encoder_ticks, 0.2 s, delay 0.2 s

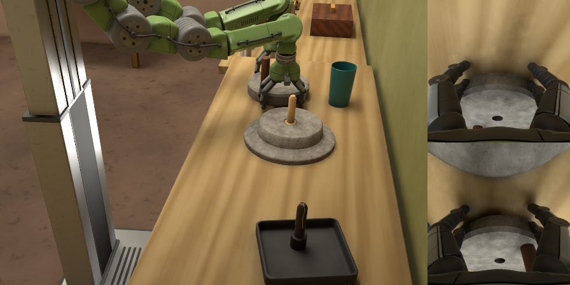R joints -30 35 25 34 149 111 -11, 574 110 953, 0 10 -100, -100 -9 0, 102, tips 19 -59 147, 18 59 147, -18 65 145, -18 -65 146. L joints 17 16 29 61 57 -136 -140, 556 319 953, 1 -10 -99, 100 8 0, 101, tips 18 59 146, 18 -58 147, -18 -64 145, -18 64 145. Torso joints 827. Base. Camera 483 -1227 1646, -8 84 -54, 100 9 -1
1709,2445,2332,2432,3746,3306,1925,102,19,-59,147,18,59,147,-18,65,145,-18,-65,146,2243,2229,2375,2742,2697,501,458,101,18,59,146,18,-58,147,-18,-64,145,-18,64,145,827,0,0,2048

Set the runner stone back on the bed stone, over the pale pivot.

1695,2457,2325,2429,3757,3301,1937,102,19,-59,147,18,59,147,-18,50,148,-18,-50,148,2227,2222,2377,2745,2704,508,466,102,18,59,146,18,-59,147,-18,-50,148,-18,50,148,827,0,0,2048
